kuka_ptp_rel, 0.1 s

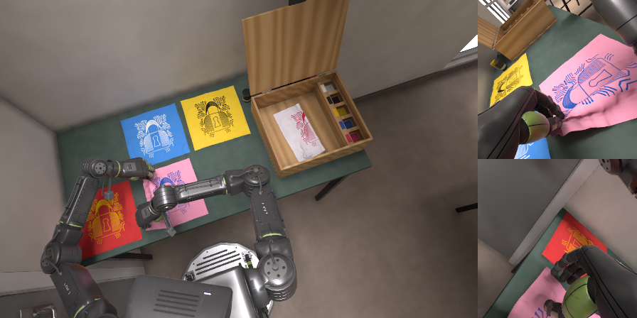R joints 64 13 -82 102 68 -61 -5, 351 121 64, 1 -2 -100, -1 100 -2, 38, tips 13 19 123, 23 73 127, 2 71 126, -13 74 123, -28 75 110. L joints 63 31 -64 72 96 -74 -61, 529 119 56, -1 2 -100, 2 100 2, 0, tips 15 -58 121, 22 -66 126, 3 -62 124, -13 -59 121, -27 -60 109. Torso joints 414. Base. Camera 100 -162 1194, 32 -8 -95, -33 -94 -3

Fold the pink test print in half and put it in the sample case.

R: PTP_REL {A1 -0.31, A2 -0.31, A3 -0.10, A4 -0.43, A5 -0.24, A6 0.38, A7 -0.14}
R: GRIP(44.9)
R: SET_thumb({thumb_x 0.7, thumb_y 0.1, thumb_z 1.2})
R: SET_index({index_x -1.1, index_y -0.2, index_z -0.1})
L: PTP_REL {A1 -0.50, A2 0.01, A3 0.04, A4 -0.53, A5 -0.05, A6 0.25, A7 -0.80}
